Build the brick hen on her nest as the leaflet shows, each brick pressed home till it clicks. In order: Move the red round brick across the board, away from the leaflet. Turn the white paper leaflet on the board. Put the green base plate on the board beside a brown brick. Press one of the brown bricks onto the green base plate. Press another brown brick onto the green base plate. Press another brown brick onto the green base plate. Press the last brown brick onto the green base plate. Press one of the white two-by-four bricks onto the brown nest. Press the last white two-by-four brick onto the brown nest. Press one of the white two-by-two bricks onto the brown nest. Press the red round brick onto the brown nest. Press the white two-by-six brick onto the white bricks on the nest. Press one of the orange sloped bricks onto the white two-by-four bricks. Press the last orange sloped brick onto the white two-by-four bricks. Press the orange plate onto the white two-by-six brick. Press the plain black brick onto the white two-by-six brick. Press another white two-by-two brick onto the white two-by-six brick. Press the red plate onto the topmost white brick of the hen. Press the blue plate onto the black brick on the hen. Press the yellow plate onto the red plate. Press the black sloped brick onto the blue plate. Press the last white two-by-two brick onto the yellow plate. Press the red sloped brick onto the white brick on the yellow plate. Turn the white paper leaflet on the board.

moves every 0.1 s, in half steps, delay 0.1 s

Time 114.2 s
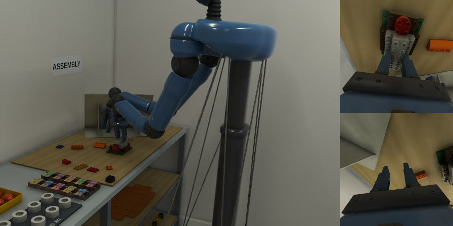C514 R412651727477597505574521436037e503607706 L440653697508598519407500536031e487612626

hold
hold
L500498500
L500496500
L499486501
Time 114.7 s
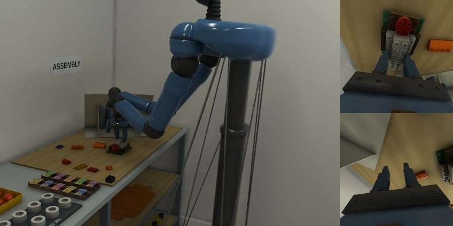C514 R412650727476597506574522436037e503607706 L440653696508598519407500536038e487612626

L499472499
L496456493503492503500
R501500499500498500540 L492448485504482507500
R501498489500494497540 L489458472508468515500
R497498473499486493540 L482472462512454519500
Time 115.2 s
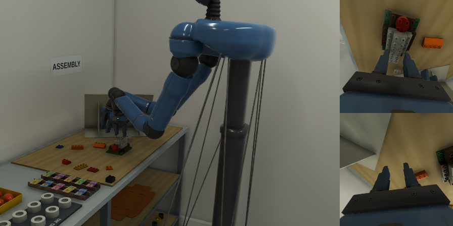C514 R412650727477597505575521437037e503607706 L439643694501598522404495527038e489613624

R494496449498474489540 L477484456517448519500
R493496429495464483527 L477492456520450520500
R492500419494458481500 L481498461519456515500
R491506417492456483500 L483502469518464511500
R493516432492462485500 L488508481512478508500
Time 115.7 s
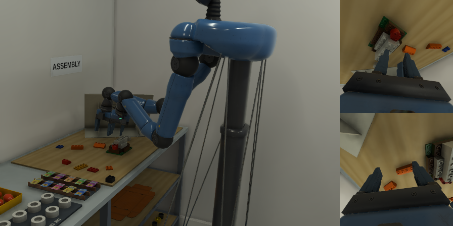C514 R411650709490599496592508462078e494601701 L434640683473591532404479480038e500620610

R496522453493474490500 L493512490507488505500
R497522476496486496500 L499510496
R500518492499494499500
R500510497
hold
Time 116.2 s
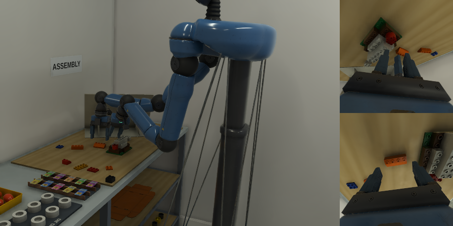C514 R410655701498600492598500479078e491598700 L432642681468588534407477471038e502620608

hold
hold
R500512503
R499526501500502500500
R499534501
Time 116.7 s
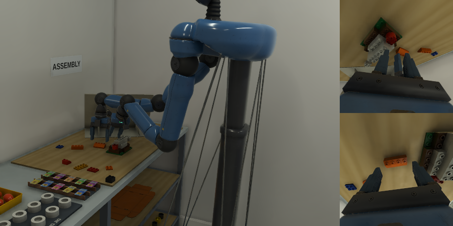C514 R409658701498600492598500479078e490598700 L432642681468588534407477471038e502620608

R500536500
R500530500
R500520500
hold
hold
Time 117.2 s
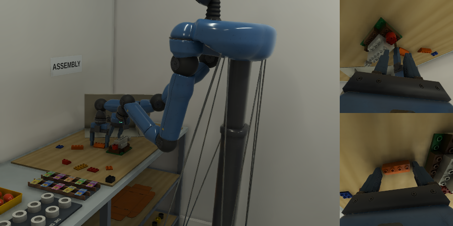C514 R409665701498600492598500478078e490597700 L432642681468588534407477471038e502620608

R501500499500500500460
R501500499500500500460
R500500500500500500460
hold
R500498500500500500460
R500498500500500500460
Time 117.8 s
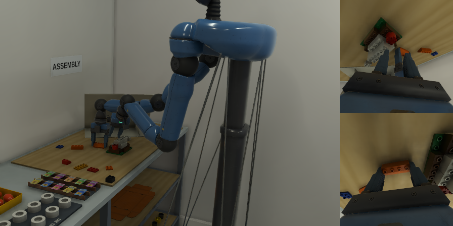C514 R409665701498600492598500478063e490597700 L432642681468588534407477471038e502620608

R500500500500500500490
R500500500500500500490
R500500500500500500490
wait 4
R501484499 L497488497501496501500
R503468500500502500500 L492478494504492502500
R507454499500514500500 L480476483510480499500
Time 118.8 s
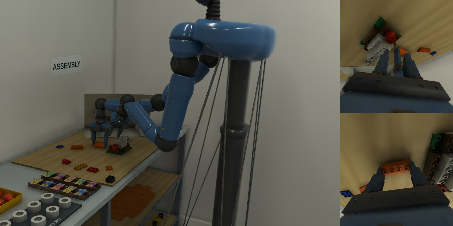C514 R410661701498600492597500476063e490598700 L431639680466587534409478466038e502620608

R513446496500530497500 L466480471516468499500
R519452494502544496500 L457488464523460501500
R523462493503554497500 L451496458525454501500
R526472493501560499500 L451504458527454500500
R526480493501560499500 L454508461527458500500
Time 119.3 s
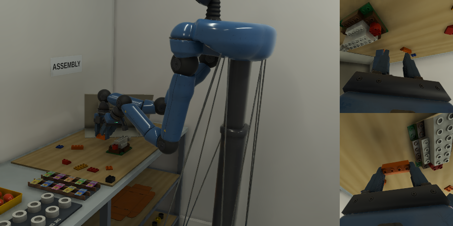C514 R415650699496600494579500439063e496603698 L420637670453580537427488433038e504621603

R526484493501560499500 L462514467524466500500
R526486493501560499500 L470518476520474501500
R526488493500560500500 L481518485511484501500
R526490493500560500500 L493514493506492500500
R526492493500562500500 L499508499
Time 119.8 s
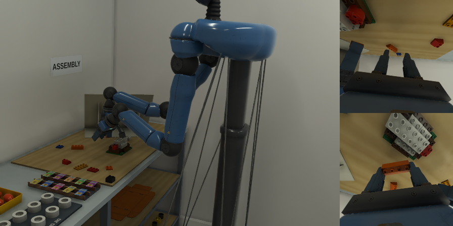C514 R422647697494600498532500405063e503608696 L413641664445574538443500418038e508622599

R524492494501562501500
R524494494501560501500
R525494491499556501500
R522500494499550501500
R516504497500540503500
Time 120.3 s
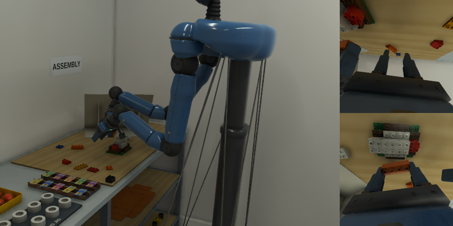C514 R429645696493600502474500403063e509611695 L413642664445574538443500417038e508622599

R511506498500528503500
R506508497500516500500
R504506499500506500500
hold
R500500500
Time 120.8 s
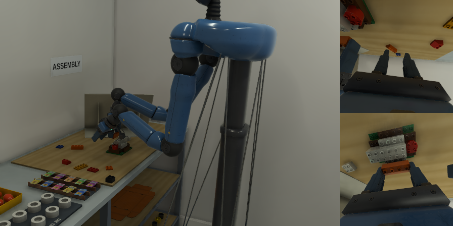C514 R430647695492600503464500407063e511612695 L413642664445574538443500418038e508622599

hold
R500500500
R501508501
R501516501
R501520501
R503520500
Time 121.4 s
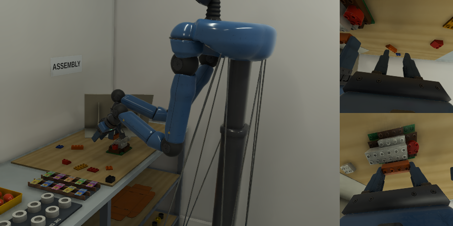C514 R430650696492600503464500407063e512613695 L413642664445574538443500418038e508622599

R501516499
R501512499
R501508499
R501504499
R500504500
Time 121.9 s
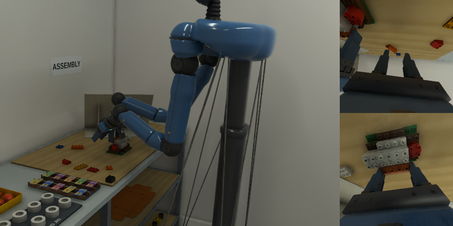C514 R431653695492600503464500407063e513613695 L413642664445574538443500418038e508622599

R500504500
R501508501
R501512501
R501516501
R501520501500500497500
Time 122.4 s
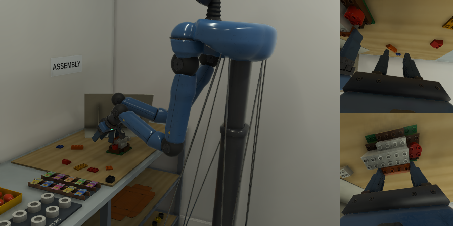C514 R431654695491600503464500407063e513613695 L413642664445574538443500418038e508622599

hold
hold
R501508501
R500502500500500500510
R500500500500500500507
hold
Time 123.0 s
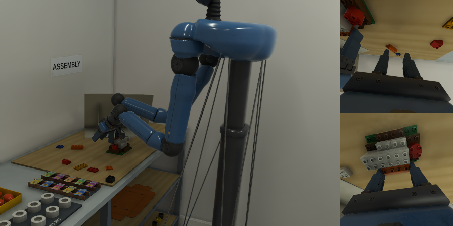C514 R430654695492600503464500407063e513613695 L413642664445574538443500418038e508622599

hold
R500498500 L500498500501500499540
R500488500 L496500501506494495500
R500476500 L491502505511488488500
R496458501500500503500 L484504512520478477500
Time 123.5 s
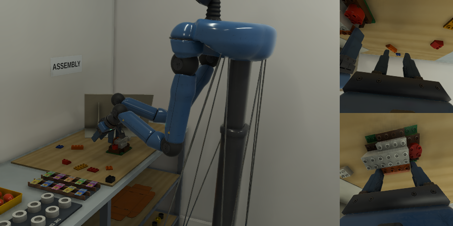C514 R431652695492600503464500407070e512613695 L412642665447575539447506415038e506622600

R493446504500502508500 L475506517529466469500
R485454508498502515500 L472508520530460465500
R481470512496502522500 L472506520530460462500
R484484512496502520500 L472506520530460462500
R490494507499502511500 L470506521529458461500
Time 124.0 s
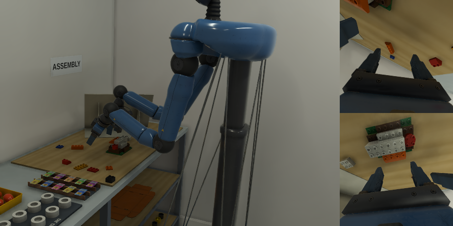C514 R427642697479598501463493407070e514614696 L405644670456579543483540410078e495619606

R494500503500500506500 L470506521526458460500
R497500500 L469506520525458459500
L472508520525456459500
L473508521522456459500
L472508522519456459500
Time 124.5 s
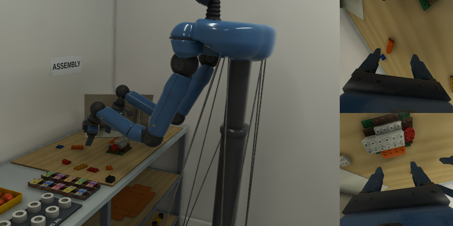C514 R426642698476597501463491407070e515614696 L396646676471583548543556430078e482615611

L472508525518454460500
L473508527517454458500
L474508528514454458500
L474510528512452460500
L474512531509452459500
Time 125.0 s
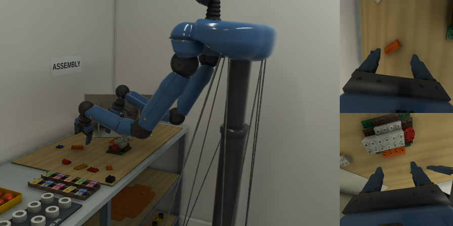C514 R426642698476597501463491407070e515614696 L389649683481584550584541463078e469607618

L475510533507452459500
L475510533506452462500
L479512527505456466500
L482510522504464472500
L488506513502476482500
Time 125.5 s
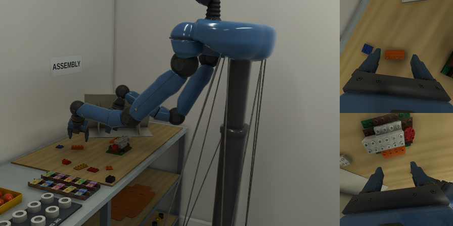C514 R426642698476597501463491407070e515614696 L382652691490586549600508506078e457595625

L494502508501486489500
L498500504500492494500
hold
hold
hold
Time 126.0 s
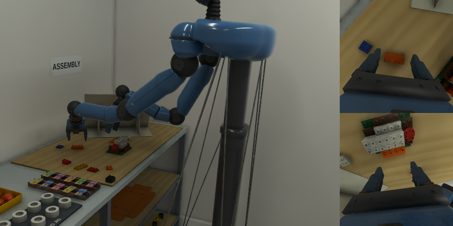C514 R426642698476597501463491407070e515614696 L381653693492587549599500516078e455592626

L499516499
L500534497
L500536497
L500530500
L500524500
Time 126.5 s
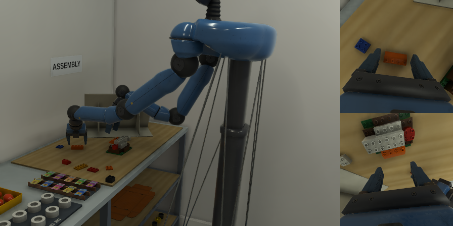C514 R426642698476597501463491407070e515614696 L381660693492587549599500516078e454590627

L501516499
L500508500
L500502500
hold
L501500499500502500460
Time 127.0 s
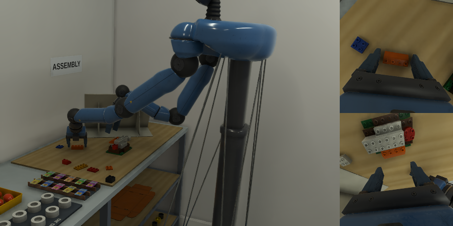C514 R426642698476597501463491407070e515614696 L381663693492587549599500516078e453589627

L501500499500502500460
L500498500500500500460
hold
L500500500500500500460
L500500500500500500490
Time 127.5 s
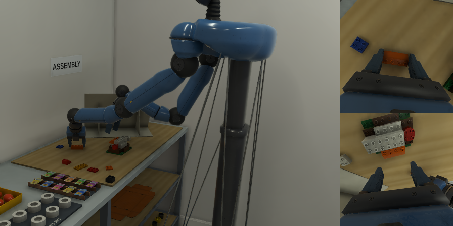C514 R426642698476597501463491407070e515614696 L381663692492587549599500515063e453589627

L500500500500500500490
L500500500500500500490
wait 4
R500496500 L501496499
R500484500e500484500 L501484499e504488499
R500468500e500466500 L500468500e500468500
